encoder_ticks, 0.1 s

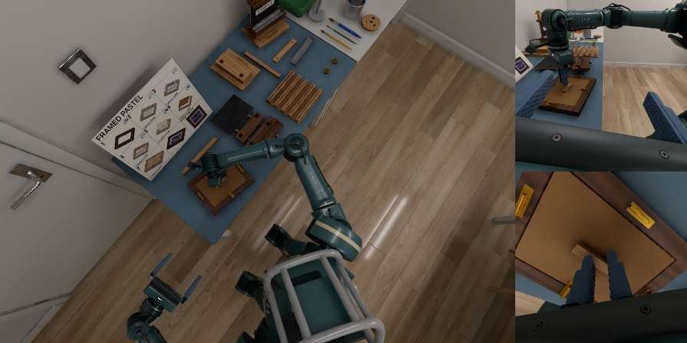R joints 88 39 -89 87 -90 90 13, 518 -194 57, -1 1 -100, 57 -82 -1, 16. L joints 31 48 -16 111 -47 70 -67, 398 134 226, -6 -100 -7, -98 8 -20, 110. Torso joints 254. Base. Camera 250 -77 1154, 13 -20 -97, -84 -55 0
3054,2486,1041,3034,1019,3076,2201,16,2396,2598,1872,3308,1518,2842,1282,110,254,0,0,2048

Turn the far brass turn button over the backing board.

3054,2445,1042,2916,1012,3073,1878,16,2396,2598,1872,3307,1519,2843,1281,110,254,0,0,2048
